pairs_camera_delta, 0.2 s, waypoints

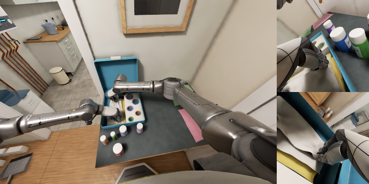R -192 71 796, 14 52 84, -96 27 -1, 0, tips 17 43 135, 26 55 136, 6 56 137, -11 52 132. L -154 204 668, 16 66 73, -97 23 1, 0, tips 18 -49 135, 26 -57 136, 6 -58 136, -11 -51 132. Base. Head -12 46. Camera 662, 0 -69 -72

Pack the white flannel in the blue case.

R: position x=+3 y=-1 z=+0 thumb thumb_x=+3 thumb_y=+26 thumb_z=-11 index index_x=-5 index_y=-15 index_z=-6 middle middle_x=+0 middle_y=-9 middle_z=-5 ring ring_x=+0 ring_y=+1 ring_z=+0 | L: position x=+3 y=-1 z=-1 thumb thumb_x=+2 thumb_y=-23 thumb_z=-9 index index_x=-3 index_y=+15 index_z=-6 middle middle_x=+0 middle_y=+9 middle_z=-4 | base forward=+0 left=+0 turn_left=+0.0
